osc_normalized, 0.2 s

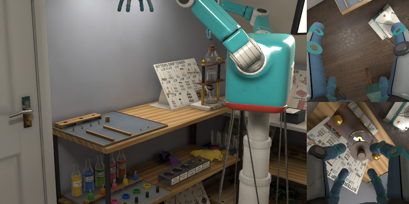R 364 -628 1285, 1 1 -100, 31 95 2, 56, tips 0 -35 123, 35 0 123, 0 34 124, -34 0 124. L 504 240 1468, 0 0 -100, 1 -100 0, 126, tips 0 73 123, 73 0 123, 0 -73 123, -73 0 123. Base. Camera -205 1826 1493, 36 -90 -24, -93 -37 0

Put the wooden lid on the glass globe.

[-0.083, -0.132, 0.047, 0.000, 0.000, 0.000, 0.09, 0.000, 0.000, 0.000, 0.000, 0.000, 0.000, 0.000, 0.000, 0.000, 0.000, 0.000, 0.000, 0.000, 0.000, 0.000, 0.000, 0.000, 0.000, -1.00, 0.000, 0.000, 0.000, 0.000, 0.000, 0.000, 0.000, 0.000, 0.000, 0.000, 0.000, 0.000, 0.000, 0.000, 0.000]
